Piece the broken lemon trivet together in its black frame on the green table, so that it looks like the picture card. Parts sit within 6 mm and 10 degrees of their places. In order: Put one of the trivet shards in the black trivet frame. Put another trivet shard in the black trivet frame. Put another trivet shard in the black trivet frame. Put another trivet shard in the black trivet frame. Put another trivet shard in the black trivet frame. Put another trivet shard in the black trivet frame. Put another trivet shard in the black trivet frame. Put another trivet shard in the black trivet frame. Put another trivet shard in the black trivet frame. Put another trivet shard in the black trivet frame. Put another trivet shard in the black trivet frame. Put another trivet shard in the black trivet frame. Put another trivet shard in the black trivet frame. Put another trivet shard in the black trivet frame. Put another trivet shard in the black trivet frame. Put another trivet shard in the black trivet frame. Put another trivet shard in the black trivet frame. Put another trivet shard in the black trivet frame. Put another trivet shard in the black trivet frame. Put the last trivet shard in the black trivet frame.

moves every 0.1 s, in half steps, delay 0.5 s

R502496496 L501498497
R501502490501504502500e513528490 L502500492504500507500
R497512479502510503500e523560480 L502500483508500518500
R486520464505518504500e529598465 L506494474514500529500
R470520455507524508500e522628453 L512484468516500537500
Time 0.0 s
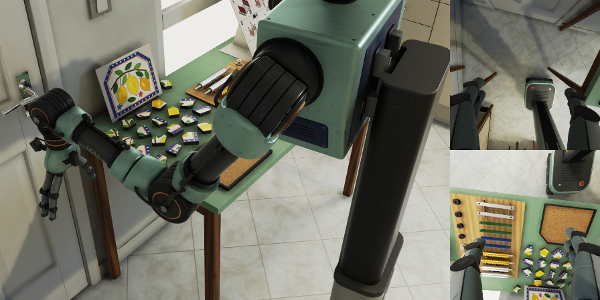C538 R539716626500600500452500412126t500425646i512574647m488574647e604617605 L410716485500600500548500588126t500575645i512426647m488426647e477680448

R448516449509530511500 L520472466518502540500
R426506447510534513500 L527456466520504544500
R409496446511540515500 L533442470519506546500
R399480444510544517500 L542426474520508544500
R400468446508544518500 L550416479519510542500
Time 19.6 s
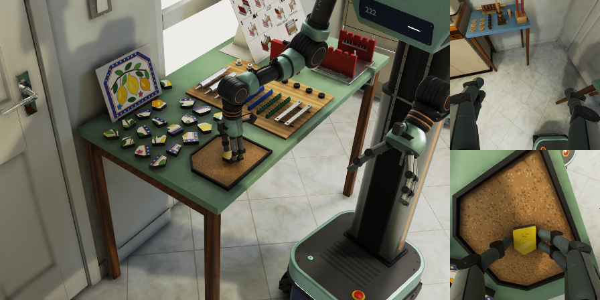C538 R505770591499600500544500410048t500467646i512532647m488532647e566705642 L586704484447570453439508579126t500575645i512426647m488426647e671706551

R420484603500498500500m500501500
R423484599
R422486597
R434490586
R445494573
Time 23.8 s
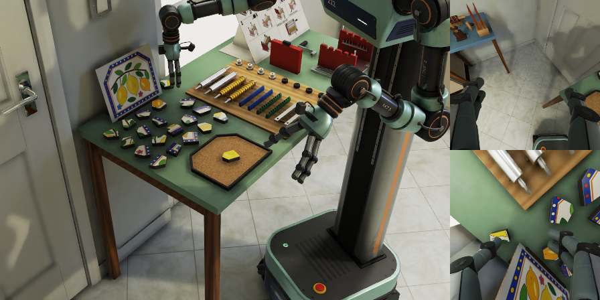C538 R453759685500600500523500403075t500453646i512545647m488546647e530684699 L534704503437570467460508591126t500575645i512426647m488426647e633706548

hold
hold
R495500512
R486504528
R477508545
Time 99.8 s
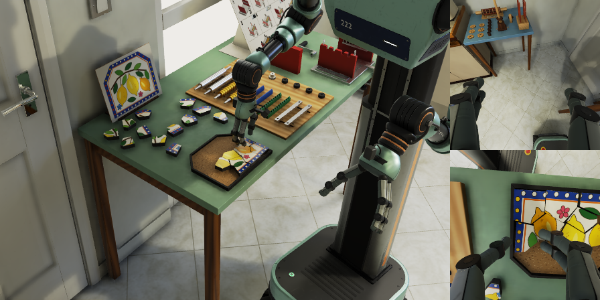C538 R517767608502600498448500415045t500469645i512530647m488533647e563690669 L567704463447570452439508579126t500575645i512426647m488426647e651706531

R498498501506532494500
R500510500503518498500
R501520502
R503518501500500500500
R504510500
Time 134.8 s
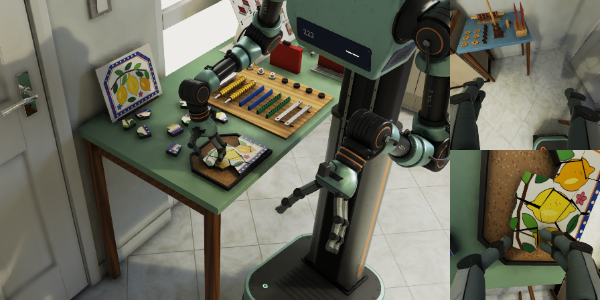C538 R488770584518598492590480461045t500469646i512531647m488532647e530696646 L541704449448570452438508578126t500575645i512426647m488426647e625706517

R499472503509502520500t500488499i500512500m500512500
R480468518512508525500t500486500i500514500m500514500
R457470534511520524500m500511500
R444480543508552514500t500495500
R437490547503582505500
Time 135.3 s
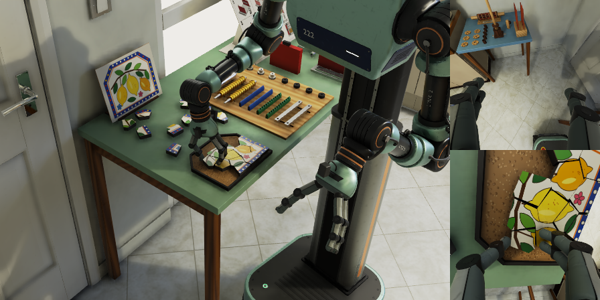C538 R489770584518598492590480461046t500468646i512531647m488531647e531697646 L541704449448570452438508578126t500575645i512426647m488426647e625706517

R423496555500594500500
R410496565499598498500
R406496569500600500500
R404496570500600500500
R404496570500600500500
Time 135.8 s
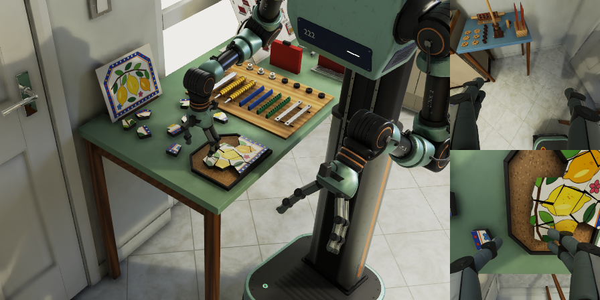C538 R481764590500600500582500443073t500454646i512544647m488544647e529693652 L542704449447570452438507578126t500575645i512426647m488426647e625706517

R403496571500600500500
R406496569501596502500
R410496567501596502500
R421496559501598502500
R434498549501596502500
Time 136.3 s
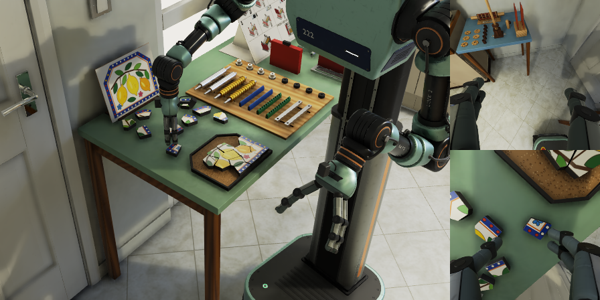C538 R454763609501600500497500400074t500454645i512545647m488545647e506677663 L541704449447570452438508578126t500575645i512426647m488426647e625706517

R445500541501574502500
R452502537501550502500
R461504529501526502500
R473506522
R488504511
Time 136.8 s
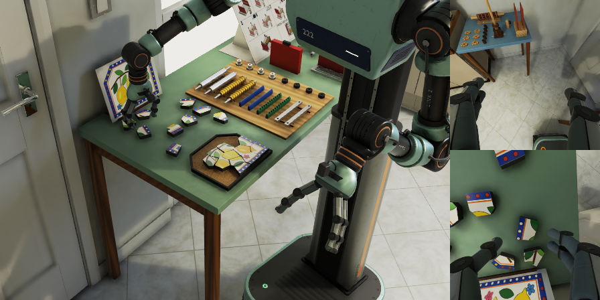C538 R430763626501600500419500442074t500454645i512545647m488545647e494671661 L541704449448570452438508578126t500575645i512426647m488426647e625706517

hold
R503498501
hold
hold
hold
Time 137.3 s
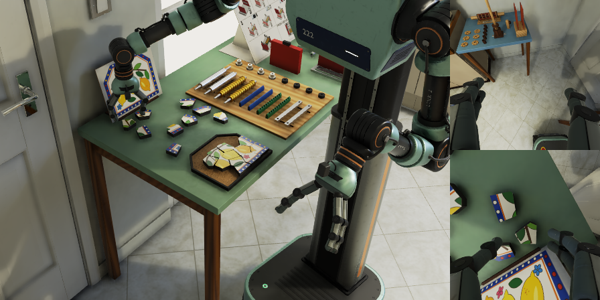C538 R419764634500600500404500471074t500454645i512545647m488545647e489674653 L541704449448570452438508578126t500575645i512426647m488426647e625706517

hold
hold
R503496498
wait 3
R503510501t500505500i500495500m500495500
R503522501
R503530498t500505500i500495500m500495500
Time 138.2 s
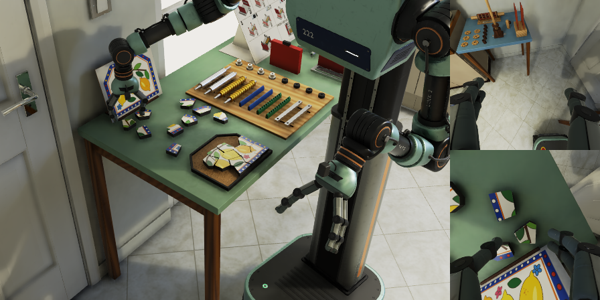C538 R419765634500600500405500470074t500454645i512545647m488545647e489674653 L541704449448570452438508578126t500575645i512426647m488426647e625706517

R503528498500500500500t500505500i500495500m500495500
R503522501t500505500i500495500m500495500
R503516501t500505500i500495500m500495500
R503508501t500505500i500495500m500495500
Rt500505500i500495500m500495500
Rt500505500i500495500m500495500
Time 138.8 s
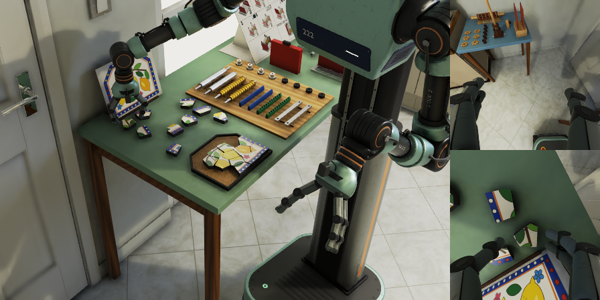C538 R419769634500600500405500470065t500458645i512541647m488541647e489677650 L541704449448570452438508578126t500575645i512426647m488426647e625706517

Rt500505500i500495500m500495500
Rt500505500i500495500m500495500
Rt500505500i500495500m500495500
Rt500501500i500499500m500495500
Rt500502499i500498499m500498499
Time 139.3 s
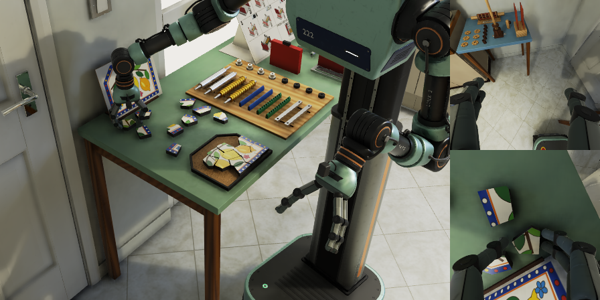C538 R419773634500600500405500470052t500465645i512534647m488534647e489680647 L541704449448570452438508578126t500575645i512426647m488426647e625706517

Rt500507498i500495499m500495499
Rt500512497i500492498m500493498
R502494499t500512497i500491498m500492498
R503476498m500491498
R511458499i500491498
R537452493500506500500
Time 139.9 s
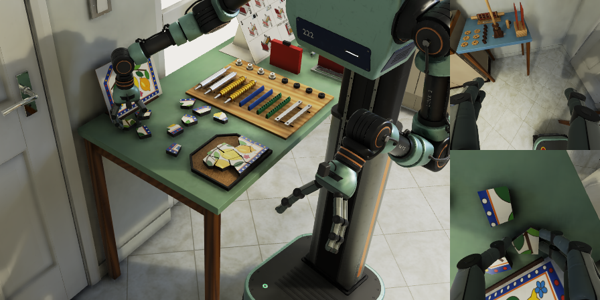C538 R419773634500600500405500470043t500470646i512530647m488529647e489680647 L541704449448570452438508578126t500575645i512426647m488426647e625706517

R565456481500518500500
R585470475500540500500
R593484473498560501500
R598492470497566499500
R607496465499564498500
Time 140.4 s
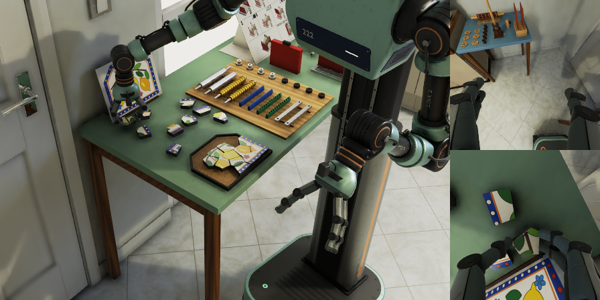C538 R419769634500600500405500470040t500471645i512529646m488528647e490677651 L541704449448570452438508578126t500575645i512426647m488426647e625706517

R611498465499562498500
R615498464499562498500
R622496463499564498500
R623496462500566500500
R630498461500570500500
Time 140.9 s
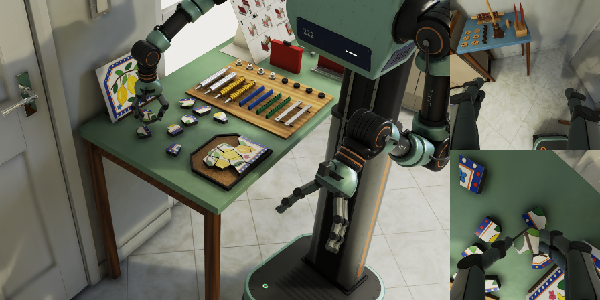C538 R438763629499600500400499503040t500471645i512529646m488528647e495662667 L541704449448570452438508578126t500575645i512426647m488426647e625706517

R626498463499576498500
R622498463499578498500
R605502466500566500500
R584504473500548500500
R561510482500526500500
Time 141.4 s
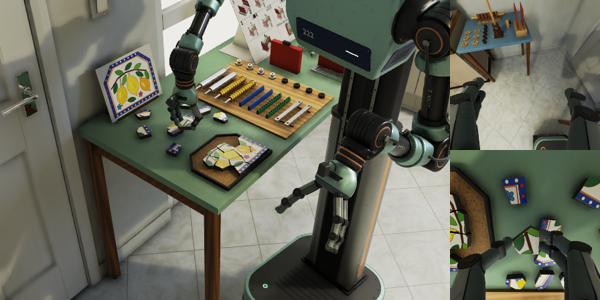C538 R472763618500600500422500562040t500471645i512529646m488528647e502657674 L541704449448570452438508578126t500575645i512426647m488426647e625706518

R537514488
R519510494
hold
hold
hold
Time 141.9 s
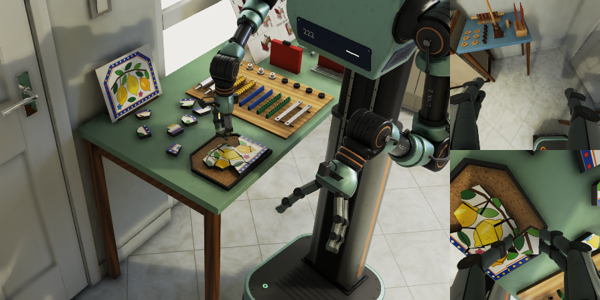C538 R501763609500600500472500596040t500471645i512529646m488528647e535672673 L542704449448570452438508578126t500575645i512426647m488426647e625706517

hold
hold
hold
hold
R498500501
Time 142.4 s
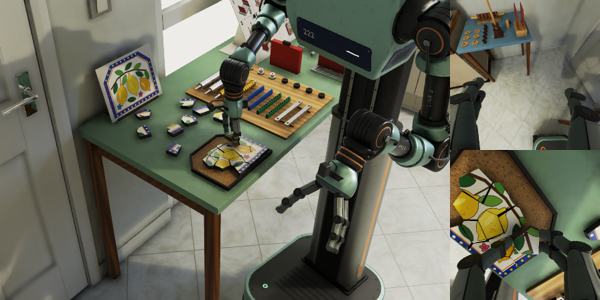C538 R506765607500600500475500597040t500471645i512529646m488528647e545676669 L541704449448570452438508578126t500575645i512426647m488426647e625706517

hold
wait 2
R498504501500504500500
R496508500502508499500
R497510499
R500510500
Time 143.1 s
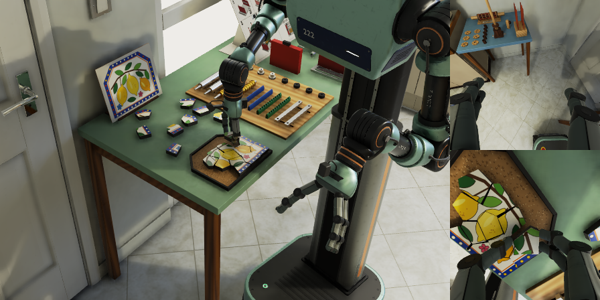C538 R506766607500600500475500597040t500471645i512529646m488528647e545676669 L542704449448570452438508578126t500575645i512426647m488426647e625706517

R503508501
R502506499498500501500
R503506498488500500500
R506508499476500498500
R505508502473500497500
R500506504476500498500
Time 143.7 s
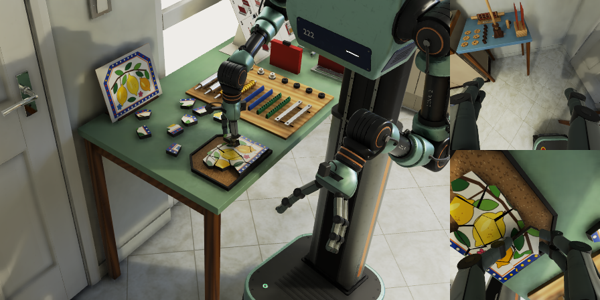C538 R505768608500600501478500598040t500471645i512529646m488528647e545678668 L541704449448570452438508578126t500575645i512426647m488426647e625706517

R500502504486500499500
hold
hold
hold
hold
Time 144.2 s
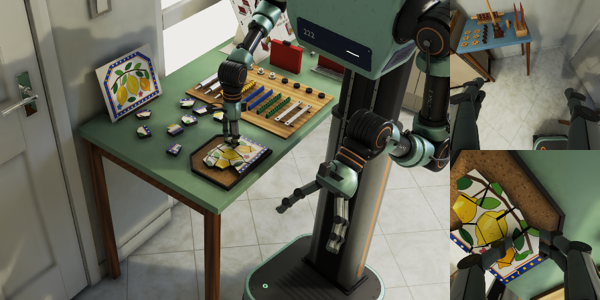C538 R506770607502599487478513597040t500471645i512529646m488528647e541672673 L542704449447570452438508578126t500575645i512426647m488426647e625706517

hold
R500500500t500508498i500493499m500493498
Rt500503500i500498500m500498500
Rt500499500i500501500m500501500
Rt500498500i500502500m500502500
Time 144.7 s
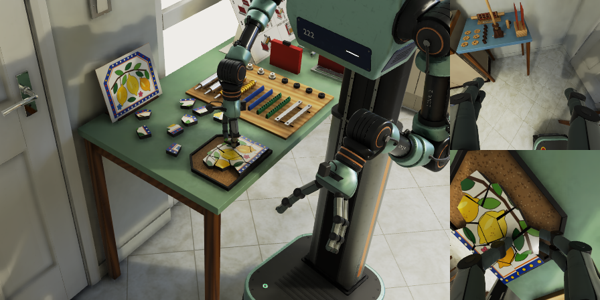C538 R506770607502598481478519596040t500471645i512529646m488528647e537668675 L542704449448570452438508578126t500575645i512426647m488426647e625706517

Rt500497500i500503500m500503500
Rt500497500i500503500m500503500
Ri500502500
Rt500498500m500502500
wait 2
R502498499t500499500
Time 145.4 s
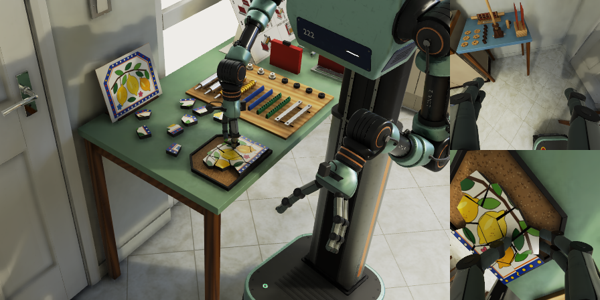C538 R506771607502598481478519596045t500469645i512531647m488531647e537668675 L541704449448570452438508578126t500575645i512426647m488426647e625706517

R502498496
R503498494
R502498495
hold
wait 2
R501484497510500501500t500492500i500508500m500508500
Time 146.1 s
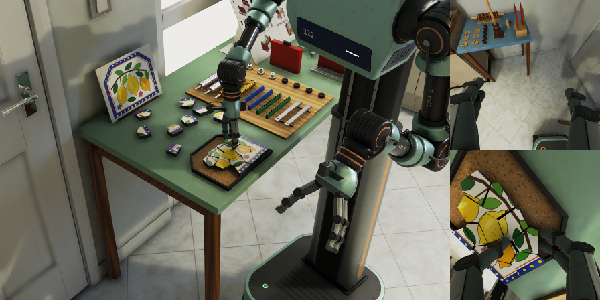C538 R506771607502598481478519596050t500466645i512533647m488533647e538669675 L541704449448570452438508578126t500575645i512426647m488426647e625706517

R495470498522500502500t500485500i500515500m500515500
R466466505527498503500i500514500
R433470512524496502500
R403480520514494501500
R384490527507490501500
R374496530503490501500
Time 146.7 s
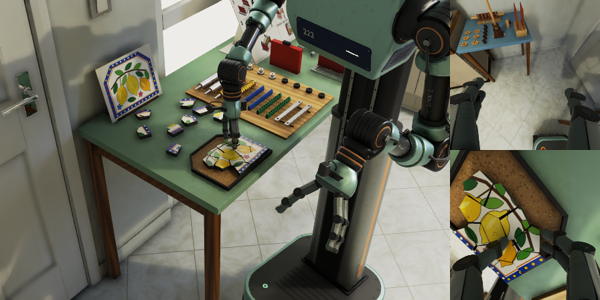C538 R506769606502599485478515596057t500462646i512536647m488536647e539670674 L541704449448570452438508578126t500575645i512426647m488426647e625706517

R379496530500492500500
R377494531498492501500
R378496528498490501500
R378496528501490502500
R385498528501490502500
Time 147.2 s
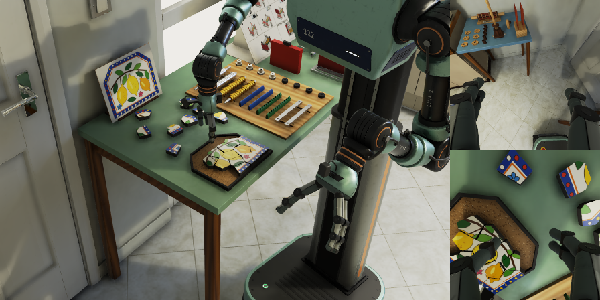C538 R483763611500600500472500596079t500451645i512548647m488548647e518668673 L541704449448570452438508578126t500575645i512426647m488426647e625706517

R397500526501490502500
R417502520501492502500
R443504514
R468508509
R486506503
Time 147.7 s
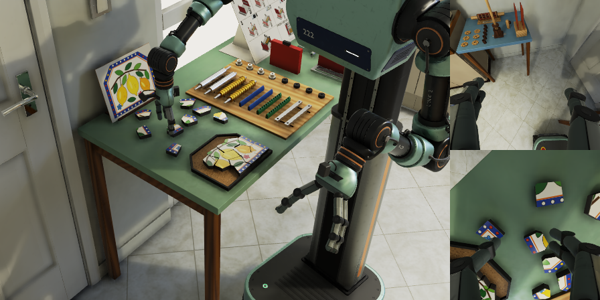C538 R453763618501600500465500594080t500451645i512548647m488548647e499664668 L541704449448570452438508578126t500575645i512426647m488426647e625706517

hold
R503498501500500500500
hold
hold
hold
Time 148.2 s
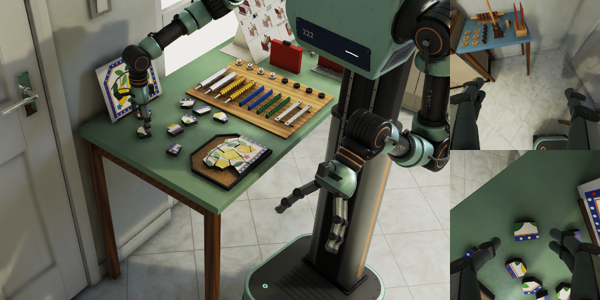C538 R432764623501600500460500592080t500451645i512548647m488548647e495673659 L541704449448570452438508578126t500575645i512426647m488426647e625706517

hold
R504496500
hold
R503496501
R503496501
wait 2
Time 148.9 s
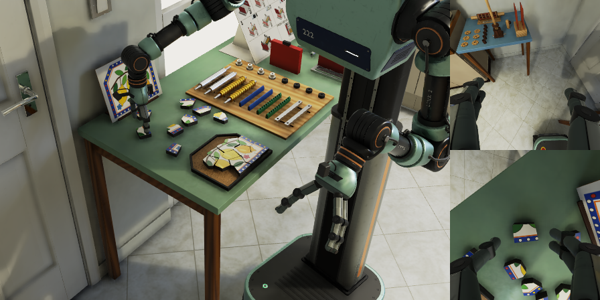C538 R431765623501600500460500592080t500451645i512548647m488548647e495674658 L541704449448570452438508578126t500575645i512426647m488426647e625706517

R503512501t500506500i500495500m500495500
R503526501501500502500
R504530500
R503528501t500504500i500495500m500495500
R502524499t500504500i500495500m500495500
R502518499t500504500i500495500m500495500
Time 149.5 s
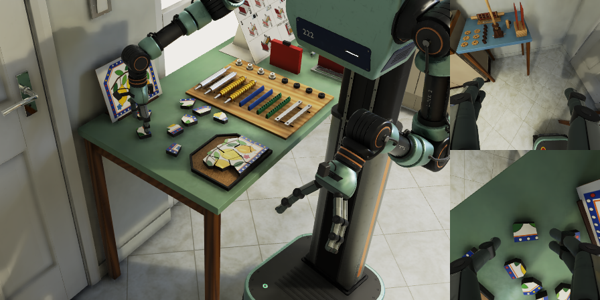C538 R432764623501600500460500592080t500451645i512548647m488548647e495673659 L541704449448570452438508578126t500575645i512426647m488426647e625706517

Rt500505500i500495500m500495500
R503500501t500505500i500495500m500495500
Rt500505500i500495500m500495500
Rt500505500i500495500m500495500
Rt500505500i500495500m500495500
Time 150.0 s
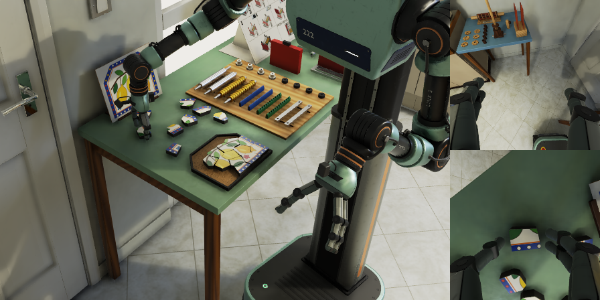C538 R432773624500600500460500592064t500459645i512540647m488540647e497680654 L541704449448570452438508578126t500575645i512426647m488426647e625706517

Rt500505500i500495500m500495500
Rt500505500i500495500m500499500
Rt500499500i500495500
Rt500499500i500495500
Rt500502500i500499500
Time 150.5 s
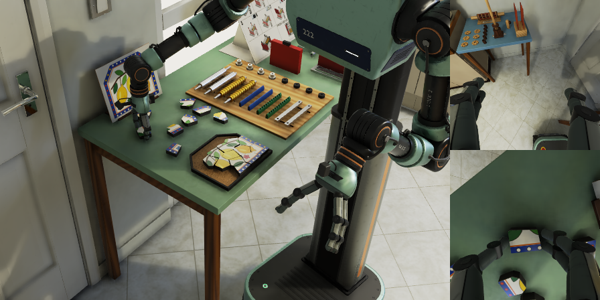C538 R432774624500600500460500592051t500466645i512534647m488534647e497681653 L541704449448570452438508578126t500575645i512426647m488426647e625706518

Rt500508499i500497499m500495499
Rt500512497i500495498m500492498
R503494501t500513497i500492498m500491498
R503478501m500491498
R508462498i500491498m500490498
R528452489498496501500
R551452480498484501500
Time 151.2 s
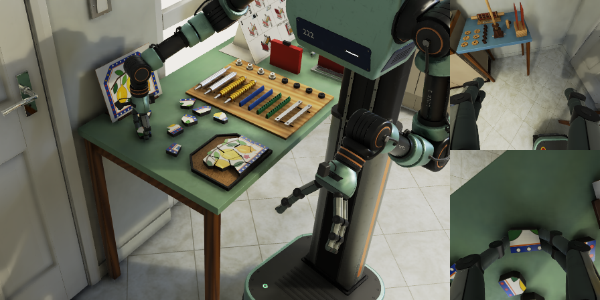C538 R432774624500600500460500592045t500468646i512528647m488533647e497681653 L541704449448570452438508578126t500575645i512426647m488426647e625706517

R560466475500452500500
R557482475500422500500
R563492473500408500500
R575496469500406500500
R588496464500402500500
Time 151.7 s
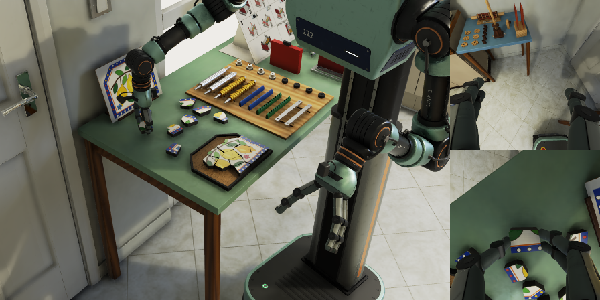C538 R435766622499600500458500591044t500470645i512528647m488532647e497675658 L541704449448570452438508578126t500575645i512426647m488426647e625706518

R589496463500406500500
R591498462502406499500
R587498462502406499500
R572500468499404498500
R559500474499408498500
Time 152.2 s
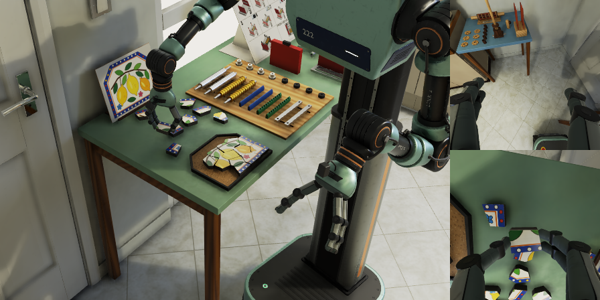C538 R453763615499600500407499537044t500470645i512528647m488532647e501668667 L541704449448570452438508578126t500575645i512426647m488426647e625706517

R558504476502426499500
R556506477500448500500
R545512482500474500500
R532514487
R517510493
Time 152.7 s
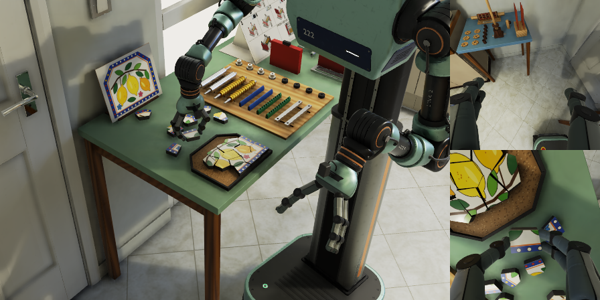C538 R474763605499600499413499452044t500470645i512528647m488532647e513674668 L541704449448570452438508578126t500575645i512426647m488426647e625706517

R503502498500500500500
R500500500
hold
hold
hold
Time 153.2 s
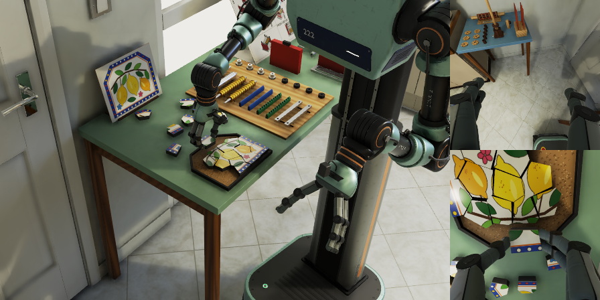C538 R485766601499600500433500426044t500470645i512528647m488532647e528683663 L542704449448570452438508578126t500575645i512426647m488426647e625706517

R500500500500498500500
R498506501500496500500
R500508500
R502510499
R502512499
R502512499
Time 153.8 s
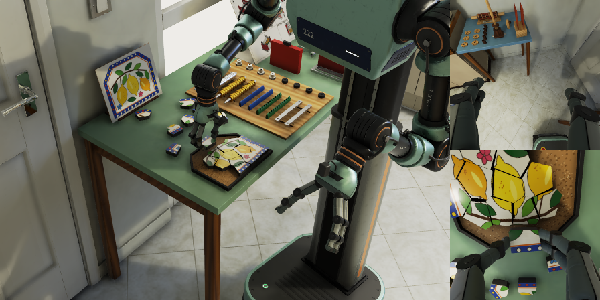C538 R486766601500600500433500426044t500470645i512528647m488532647e529684663 L541704449448570452438508578126t500575645i512426647m488426647e625706517

R502512499
R503510501
R503508501498500504500
R501504502495500507500
hold
